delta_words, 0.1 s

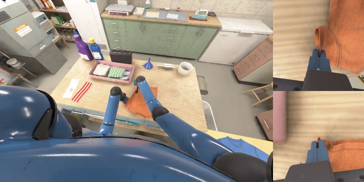R 14 771 560, -9 89 45, 99 11 -3, 3. L -106 757 353, 16 98 11, 88 -9 -47, 4. Base. Camera 803, 0 85 53, 100 0 0

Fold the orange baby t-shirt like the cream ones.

R right 3 up 4 near 1 tipleft 4 close 3 L right 10 up 14 near 2 tipaway 1 ccw 2 tipright 1 open 2 B500500500
